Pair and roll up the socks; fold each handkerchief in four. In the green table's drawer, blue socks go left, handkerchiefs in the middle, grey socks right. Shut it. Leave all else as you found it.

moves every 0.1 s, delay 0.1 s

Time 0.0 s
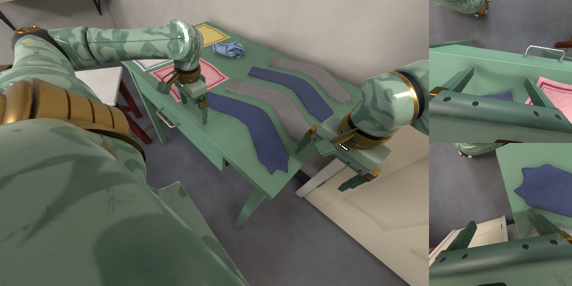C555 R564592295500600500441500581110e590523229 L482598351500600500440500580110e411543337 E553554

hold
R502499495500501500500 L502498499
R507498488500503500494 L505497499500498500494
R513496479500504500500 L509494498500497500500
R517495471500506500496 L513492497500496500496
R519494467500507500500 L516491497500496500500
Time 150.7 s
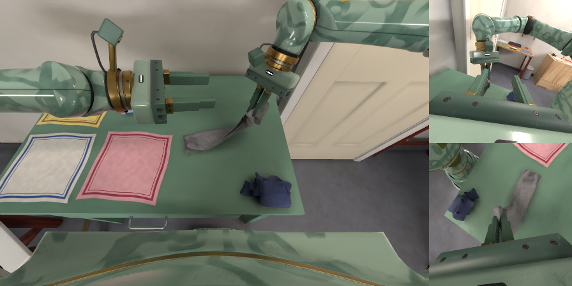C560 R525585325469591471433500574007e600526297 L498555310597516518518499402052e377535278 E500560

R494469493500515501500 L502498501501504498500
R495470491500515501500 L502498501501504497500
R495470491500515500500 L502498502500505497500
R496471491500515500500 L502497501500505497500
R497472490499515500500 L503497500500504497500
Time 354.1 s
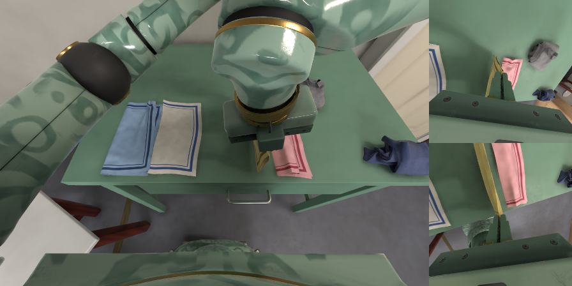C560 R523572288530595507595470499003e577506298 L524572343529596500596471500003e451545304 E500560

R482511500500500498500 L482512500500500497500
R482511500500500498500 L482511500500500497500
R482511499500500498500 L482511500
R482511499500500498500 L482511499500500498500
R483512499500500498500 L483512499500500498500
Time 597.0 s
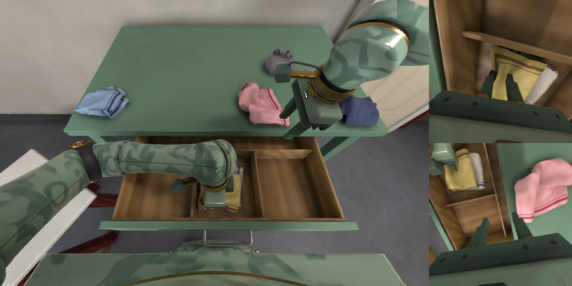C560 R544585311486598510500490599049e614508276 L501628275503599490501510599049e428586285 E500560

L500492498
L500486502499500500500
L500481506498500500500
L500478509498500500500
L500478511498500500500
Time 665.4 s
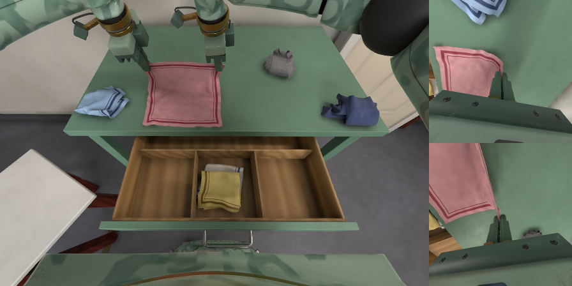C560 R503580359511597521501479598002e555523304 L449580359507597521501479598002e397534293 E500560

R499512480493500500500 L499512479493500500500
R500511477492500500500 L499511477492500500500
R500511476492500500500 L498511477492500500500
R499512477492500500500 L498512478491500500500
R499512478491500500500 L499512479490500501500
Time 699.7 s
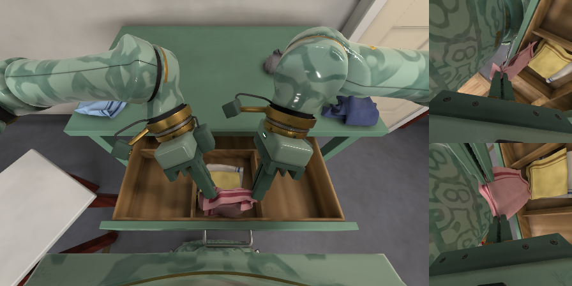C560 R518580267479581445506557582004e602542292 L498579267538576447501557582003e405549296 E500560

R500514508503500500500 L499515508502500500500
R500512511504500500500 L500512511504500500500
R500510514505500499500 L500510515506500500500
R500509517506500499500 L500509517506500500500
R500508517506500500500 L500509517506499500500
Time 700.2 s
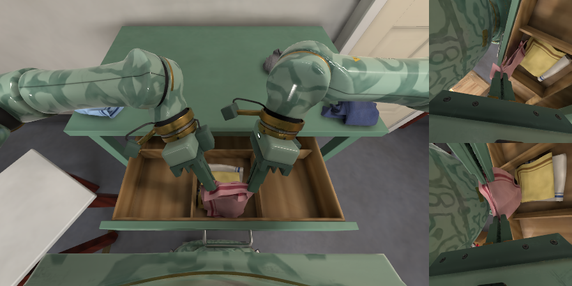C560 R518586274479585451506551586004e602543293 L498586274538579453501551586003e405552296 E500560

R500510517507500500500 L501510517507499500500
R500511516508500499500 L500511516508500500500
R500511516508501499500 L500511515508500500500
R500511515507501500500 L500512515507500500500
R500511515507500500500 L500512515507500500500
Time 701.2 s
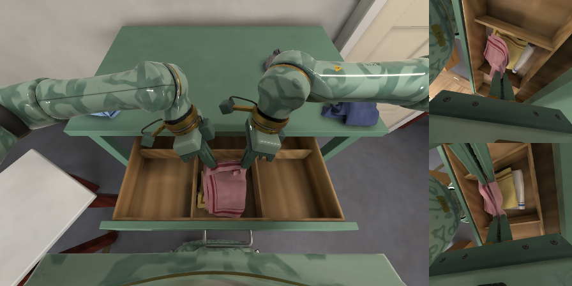C560 R518599292481595475507527596004e601543293 L498598292539589475501526596003e405556294 E500560

R499512514507500500500 L500512514507499500500
R500509511506500499500 L500510511506500500500
R500506508505500499500 L500507507505500500500
R500503504 L500504504
R500501501
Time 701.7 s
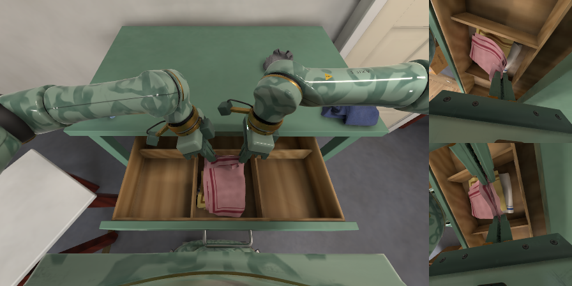C560 R518604297482597484507518598004e600544294 L498603297539591484501518598003e405559294 E500560

hold
L500499499
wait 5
R499500502501500500500 L499500502501500500500
R498500504502500500500 L498500504502500500500
R498501506503500500500 L498501506503500500500
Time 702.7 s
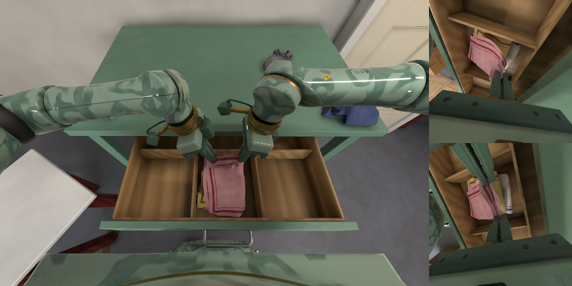C560 R518604298482597485507517598004e599544294 L498603298539591485501516599003e405559294 E500560

R498501508504500500500 L498501508503500500500
R498501508 L498501508503500500500
R498500505502500500500 L498500506503500500500
R499500502
hold
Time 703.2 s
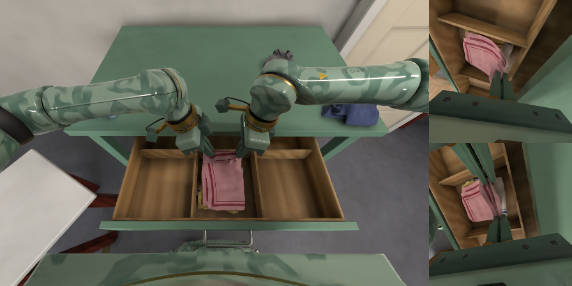C560 R517605301482598489507513599004e598543295 L497604301539591489501512599003e405559293 E500560

hold
L500500500
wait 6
R500503501501501500500 L500503500
R500508501 L500508501501500500500
R500512501501500500500 L500512502
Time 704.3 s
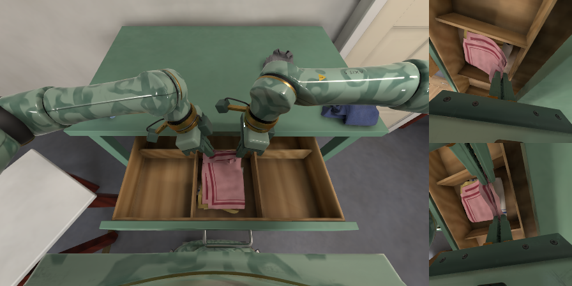C560 R517607302482598489508512599004e598544295 L497606302539592489501512599003e405560293 E500560

R501514500502500500500 L501514500502500500500
R501514496 L501515496
R501512491 L501513491
R501507486499500500500 L500507486499500500500
R500502481498500500500e502500499 L500502481498500500500
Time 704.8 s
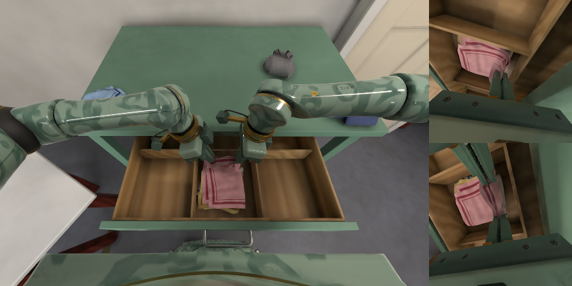C560 R518613299482598490508511599004e599548294 L497613299539592490501511599003e405564291 E500560

R500500478498500500500 L500500478498500500500
R500499476498500500500 L500500475498500500500
R500500475497500501500 L500500475496500500500
R500500476496500501500 L500500476495500500500
R500501478495500500500 L500500477496501500500
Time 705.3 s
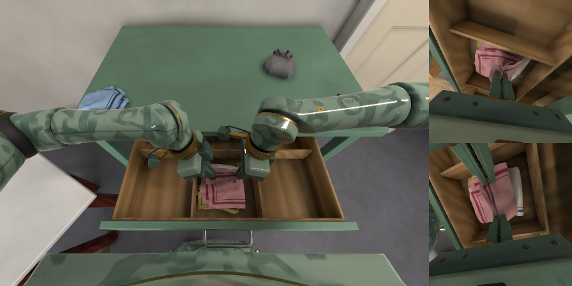C560 R518614288481597486508515599004e600549293 L497613288539591485500516599003e404565290 E500560

R500502478495500500500 L500501478496501500500
R500502480496500500500 L500502481495500500500
R500502483496500500500 L500502483496500500500e499508495
R500502486496500500500 L500503486497500500500e499508495
R500503488497500501500 L500503488497500500500
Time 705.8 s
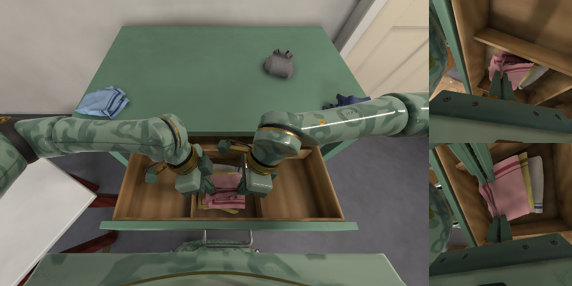C560 R518615277481596478508524597004e600553292 L497615277539590478501523597003e403569288 E500560

R500503491 L500503491
R500502495499500500500 L500502495499500500500
R500501497
L500500499
hold
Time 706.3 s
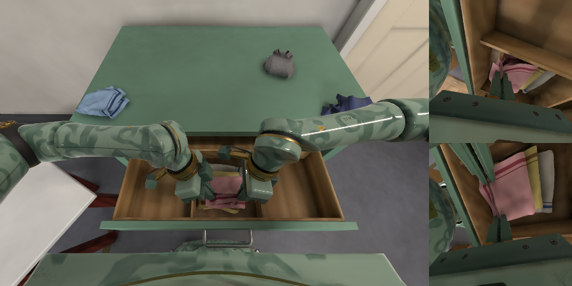C560 R518617274481595476508526596004e600554291 L497616274539589476501526597003e403570287 E500560

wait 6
R499500498499500500500 L499500497499500500500
R499501495 L499501495
R499503495 L500503495
R500505495 L500505495
R500507497 L500507497
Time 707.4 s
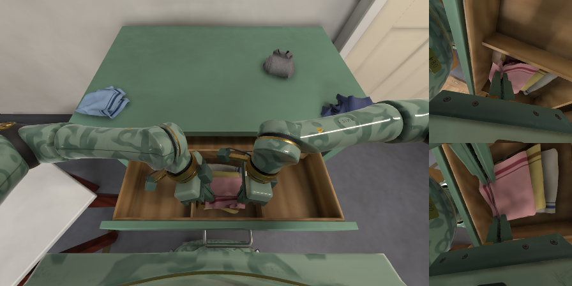C560 R517618273481595475507527596004e600556291 L497617273539589475501526596003e403571287 E500560

R500508500502500500500 L500508500502500500500
R500507504504500500500 L500507503503500500500
R500506507505500500500 L500506506504500500500
R500505508505500500500 L500505508505500500500
R500504508505500500500 L500504509506500500500
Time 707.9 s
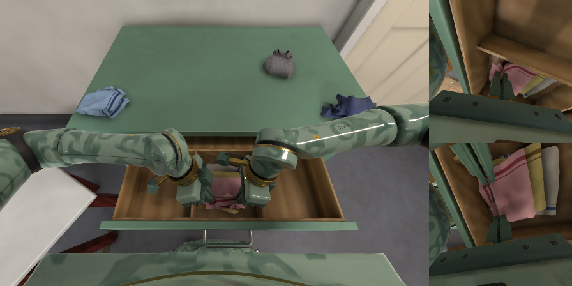C560 R517622274481596480507522597004e599557291 L497621274539590479501522598003e403573285 E500560

R500502507505500499500 L500503507505500500500
R500501505 L500502505504500500500
R500501503502500500500
hold
L500499500
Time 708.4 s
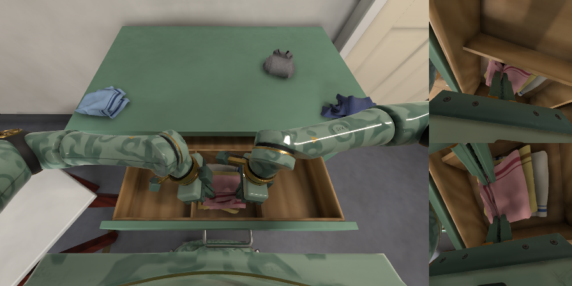C560 R517623277482597486507516598004e599557291 L497622277539591485501516599003e403573285 E500560

hold
hold
hold
R500499501500500500540 L500499501500500500540
R500498502500500500540 L500499502500500500540
R500496502500500500540 L500496502500500500535
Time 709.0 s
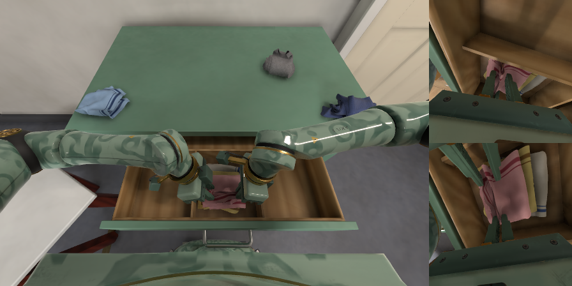C560 R517623278482597485507516598037e599556291 L497622278539591485501516599043e403573285 E500560

R500493502500500500519 L500493502
R500490503 L500490502
R500487504 L500488503
R500487503 L500487503
R500489502 L500488502
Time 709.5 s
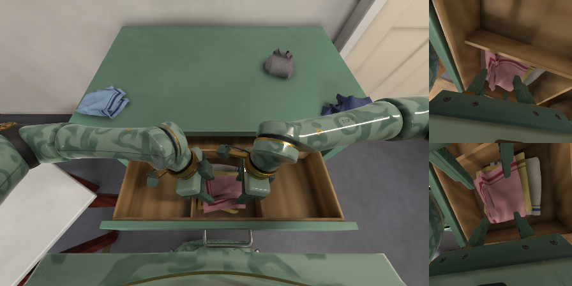C560 R517617279481597485507516598056e599553292 L497617279539591485501516599056e403570287 E500560

R500493501 L500493501
L500497500
hold
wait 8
R499505496505497501486 L499506495505500501486
R498511493510494501482 L498512491510500501482
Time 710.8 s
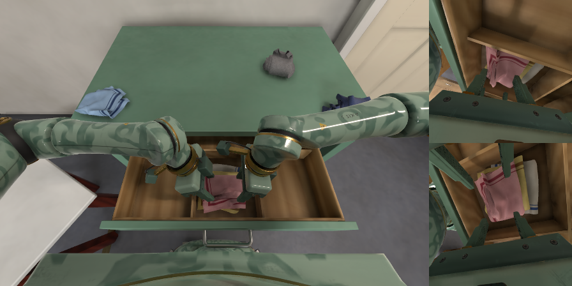C560 R517616280481597486507515599051e599552292 L497615280538591486501515599056e403569288 E500560

R498514494511495501500 L499515491511500501500
R499516496510498501500 L499516496510500500500
R500516498507499500500 L500516498507500500500
R500515498505500500500 L500515499505499500500
R500512500 L500512499
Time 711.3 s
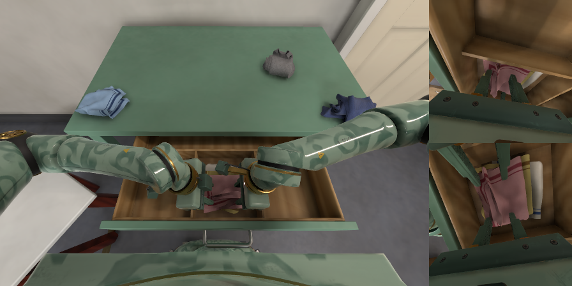C560 R517624278481598501500499600038e597557292 L496624277537593501501498600038e404576284 E500560

R500508500501500500508 L500509500501500500508
R500505501 L500505502
R500502503500500500508 L500502503500500500508
R500500505 L500500504
R500500505500500500508 L500500505500500500508
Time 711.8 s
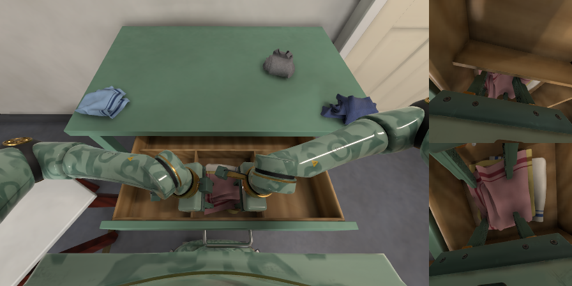C560 R517628279481598503501497600054e597558292 L496627278538593503501497600054e404577283 E500560

R500500504 L500500505
R500499504500500500504 L500500504500500500504
R500499504 L500499503
L500499502
R500500501
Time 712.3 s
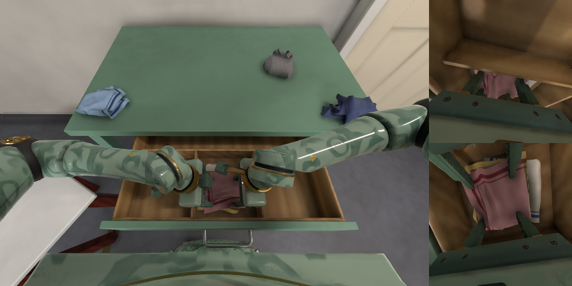C560 R517628281481598503500497600066e597558292 L496627280537593503501497600066e403576283 E500560

hold
hold
hold
R500499501500500500508 L500500502500500500508
R500499503500500500515 L500500504500500500515
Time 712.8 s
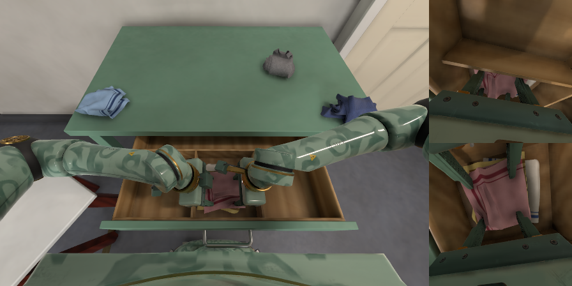C560 R517628281481598503501497600074e597558292 L496627281538593503501497600072e403576283 E500560

R500500504 L500500504
R500500504501500500507 L500499504501500500507
R500500504 L500499504
R500499504 L500500503
L500499502
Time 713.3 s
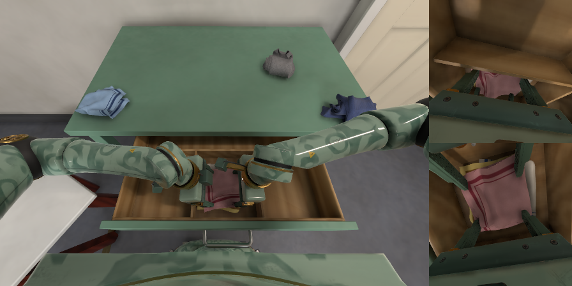C560 R517628284481598503500497600088e597557292 L496627283538593503501496600088e403576284 E500560

R500498501 L500497501
R500493500499500500500 L500493500499500500500
R500487499497500500500 L500487499498500500500
R500482499496500500500 L500481500496500500500
R501478501494500500500 L500478500494500500500
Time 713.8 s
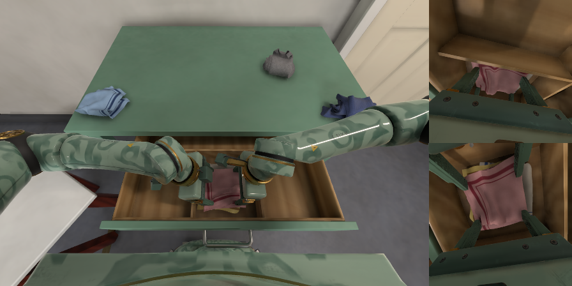C560 R517623284481598500501500600088e598554293 L496622283538593500500499600088e403572286 E500560

R500479502493500500500 L500479501493500500500
R500482502493500500500 L500482502493500500500
R500489501 L500489502495500500500
R500496500 L500496500
hold
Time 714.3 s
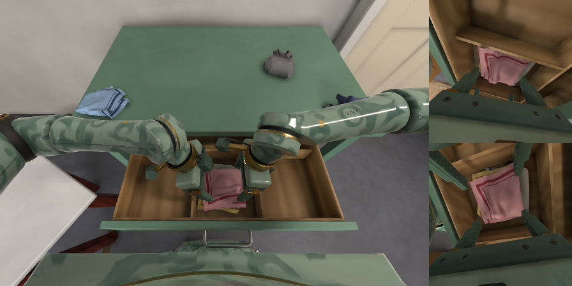C560 R517615285481598491501509600088e599550293 L496615284538592492500509600088e403567289 E500560

hold
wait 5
R501492501500500500497 L500491501501500501497
R503483503501500501491 L499482503501501502491
R505473505502500502500 L496473506502501502500
R507467507502500502485 L494467509502500503494
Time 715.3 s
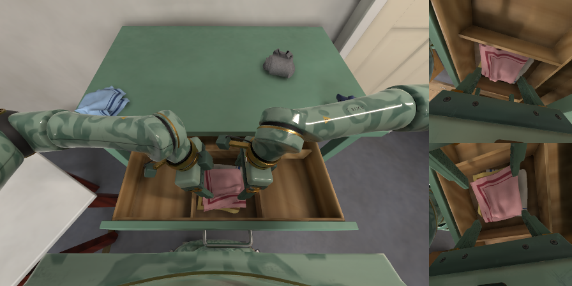C560 R518611286480598492501508600088e601546292 L496610285536593492501508600079e404561292 E500560

R507466510502500502500 L492465511502500503500
R508469511502500502480 L491469512502500503495
R508470513502500504500 L488472515503500504500
R508472515502501507495 L485476516503500504497
R509473518502501509500 L480478519502500504500
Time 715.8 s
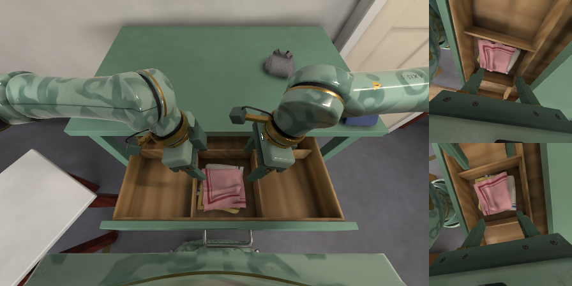C560 R522593292473596496501504600063e610538287 L491593292531595497500503600065e401546295 E500560

R510473521502501511495 L474478522502500505497
R510475524501501512500 L469480524503500505500e482485490
R511476526501502513496 L465482527503500505496
R510478526501502513500 L462485528503500505500
R508480526501501513495 L462487528503500505500
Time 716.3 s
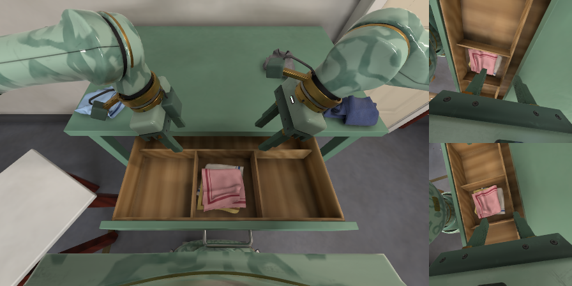C560 R527579304453588500503502600054e621537276 L475582304523597501500499600058e391537288 E500560

R505482524502501513500e509501488 L463491528503501505500
R502486522502501513500 L466495527503501505496
R500488520501502514500 L468499525502503505500
R499489518501502515496 L469501524502506506500
R499489517501502515500 L470502523502507506500
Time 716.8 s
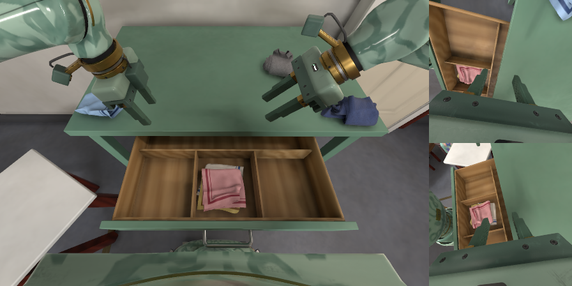C560 R529571315435576503504500600049e624539272 L458578318516599505503495600054e385536283 E500560

R498490517501502516497 L470503523502507506496
R497491516501502516500 L471504523502507506500
R497491516501502516500 L472506524502507507500
R496491515502502516500 L473507523502506507500
R495492514502501516495 L472509523502507506497
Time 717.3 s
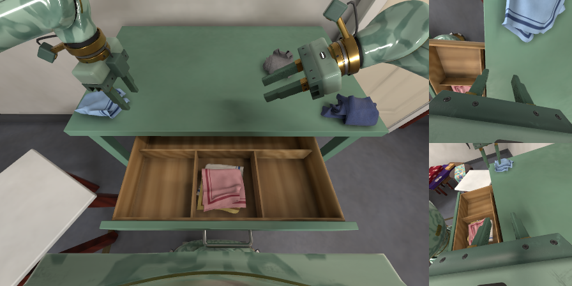C560 R528566326414551507508500600042e625547269 L441581332505600506519493598050e383537282 E500560

R494493513501501516500 L473512523502507506500
R493494512501502515500 L475514521502506506500
R494495509501502512500 L480512517502505505500
R495496505501501509500 L486509512502504503500
L493505506501502502500
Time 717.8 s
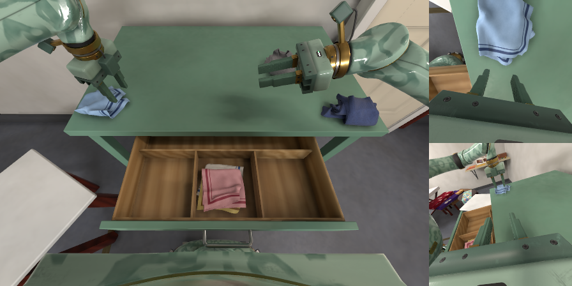C560 R525563332404527510510500599037e623555269 L428587343496600508530493595047e384541282 E500560

R499499500500500502500
hold
hold
hold
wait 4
L499505500499501500500
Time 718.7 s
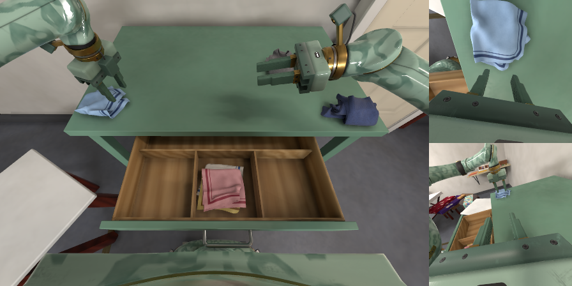C560 R525562332404524510510500599037e622556269 L427588344495599509531493595047e384542282 E500560

L499510500499502500503
L498515501498503501500
L498517501497503501505
L498516500497503501500
L498515500498502501500
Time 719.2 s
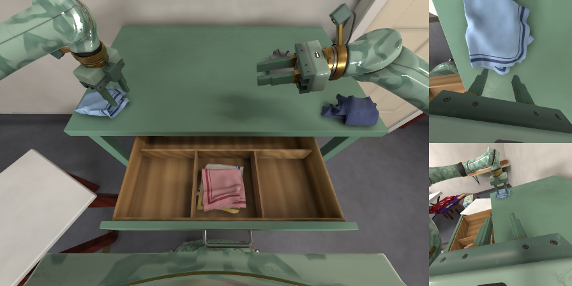C560 R525562332404525510510500599037e622556269 L426595344495600505535497594052e386545283 E500560

L499512500499502501500
L499511500
L499507500499501500500
L499504500
L500502499
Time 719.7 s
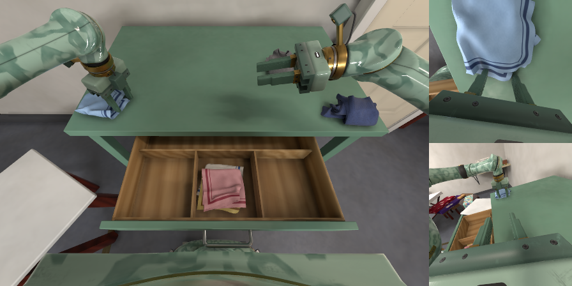C560 R525562332404525510510500599037e622556269 L425601345494600503538500593052e387548284 E500560

hold
hold
hold
L500501499500500500478
hold
L500501500500500500497
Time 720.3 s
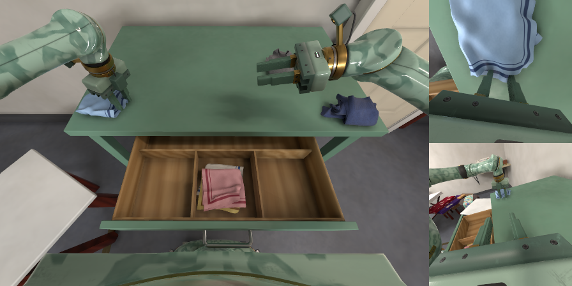C560 R525562332404524510510500599037e622556270 L425601345493600502538500592030e387548284 E500560

hold
hold
L500501500501500500490
L500501500501500500490
L500501499500500500492
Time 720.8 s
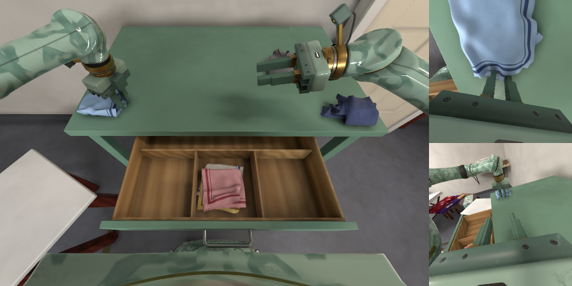C560 R525562332404524510510500599037e622556270 L425601345493600503538500592019e387548284 E500560

hold
hold
L500501500500500500494
L500501500500500500494
hold
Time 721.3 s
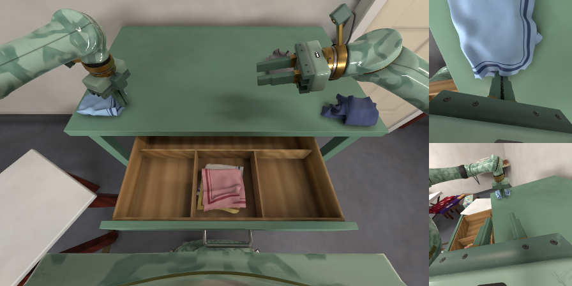C560 R525562332404524510510500599037e622556270 L425601345493600502538500592003e387548284 E500560

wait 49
L502497499500499500500
L505492499500498499500
L510486499500497498500
L513481499500497498500
L515479499499496498500
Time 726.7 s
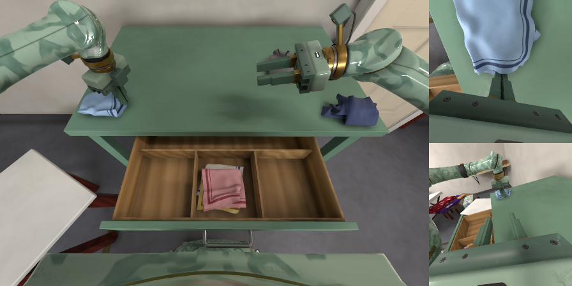C560 R525562332404525510510500599037e622556269 L428597344495600502535500594003e387546285 E500560

L516478499499495498500
L518477499500495497500
L520476499500495497500
L521475499500495497500
L522475499500495497500
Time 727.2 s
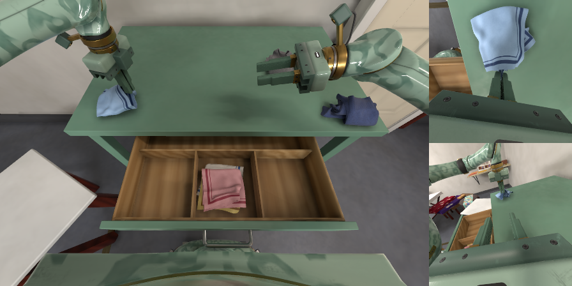C560 R525562332404524510510500599037e622556269 L439583344500600501525499597003e391538289 E500560

L524474498500495496500
L524473498500495496500
L524473498500495496500
L523475498500495497500
L523475498500495497500
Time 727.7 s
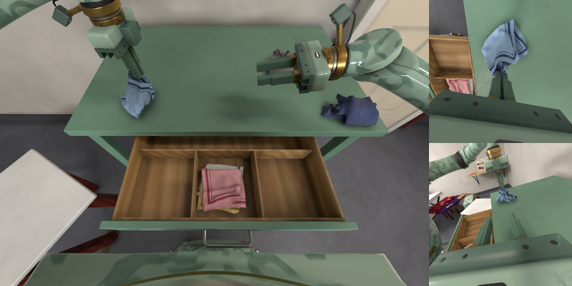C560 R525562332404524510510500599037e622556269 L452569343506600502516497599003e397530293 E500560

L522474498500496497500
L522474497501497497500
L523473497501497497500
L523473497500496497500
L523473497500496497500
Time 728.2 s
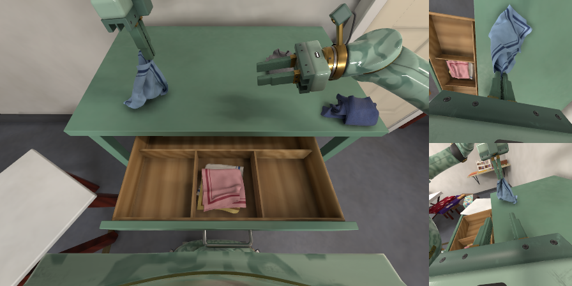C560 R525562332404524510510500599037e622556269 L464555342511599503509496600003e404520295 E500560

L522475497500497497500
L520476497500497497500
L519478497500497497500
L518480497500497497500
L516483498501497498500
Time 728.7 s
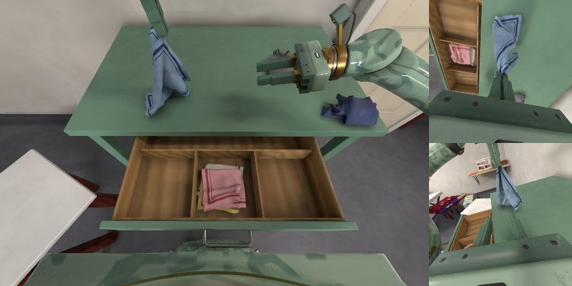C560 R525562332404524510510500599037e622556269 L475543341516599504503495600003e411512297 E500560

L515486498501497498500
L514488497500498498500
L512488498500498498500
L512488498500498499500
L511489498500498499500
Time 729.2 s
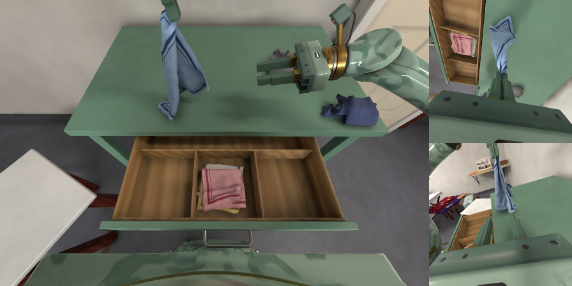C560 R525562332404525510510500599037e622556269 L482536340519598505498495600003e417508297 E500560

L510490498
L510491498500498499500
L509493498500498499500
L508494498500498499500
L505496498
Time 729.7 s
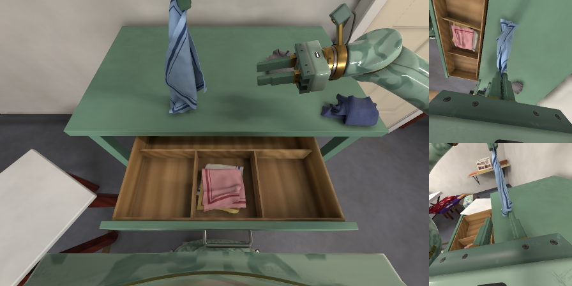C560 R525562332404524510510500599037e622556269 L487532339520598506495495600003e420505297 E500560

L503498499
hold
hold
L500499499
hold
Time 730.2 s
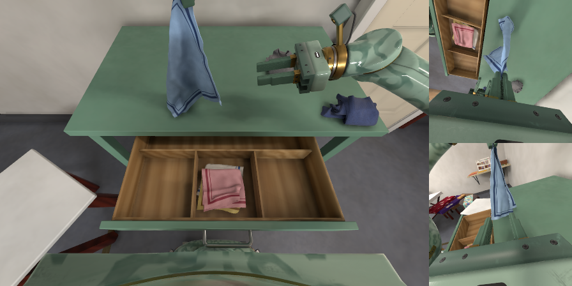C560 R525562332404525510510500599037e622556269 L488532339520598506494495600003e422504297 E500560

hold
hold
hold
hold
hold
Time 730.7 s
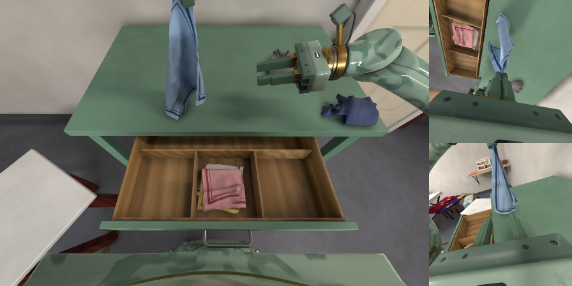C560 R525562332404525510510500599037e622556269 L488532339520598506494495600003e422504297 E500560

hold
hold
hold
hold
hold
